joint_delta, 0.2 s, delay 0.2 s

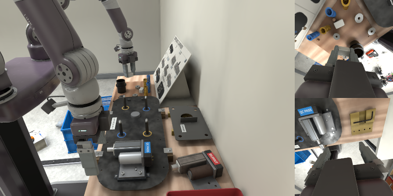R joints 24 25 14 115 -1 26 -24, 376 -332 147, 0 -1 -100, 1 -100 1, 94. L joints 26 37 20 101 0 22 -80, 409 357 77, 1 1 -100, -81 -58 -1, 35. Torso joints 761. Base. Camera 511 -697 497, -1 88 -48, 100 -2 -5

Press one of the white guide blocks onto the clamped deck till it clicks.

R500500500500501500499500 L378452524559507468448490 B500500500
